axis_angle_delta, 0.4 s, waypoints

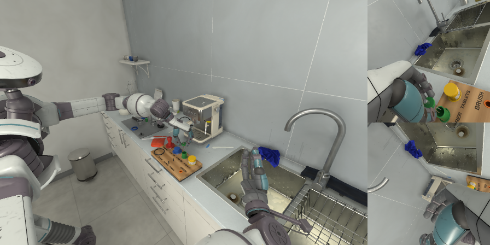R 682 -590 325, 52 48 70, 47 53 -71, 36, tips 21 30 153, 34 86 155, 9 86 155. L 719 -148 140, 0 -1 -100, -82 58 0, 22, tips 21 -37 153, 34 -80 154, 9 -80 154. Base. Camera 217 -812 696, 55 71 -45, 77 -63 -5

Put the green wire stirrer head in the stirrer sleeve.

right position: 0.0 0.0 0.0; thumb: 0.0 0.0 0.0; middle: 0.0 0.0 0.0
left position: 0.0 0.0 -1.7; rotation: 0.77 -0.31 0.55 0.9; gripper: 0.8; thumb: 0.1 -1.0 -0.2; index: -0.1 0.5 -0.1; middle: 0.0 0.5 -0.2
base: 0.0 0.0 0.0
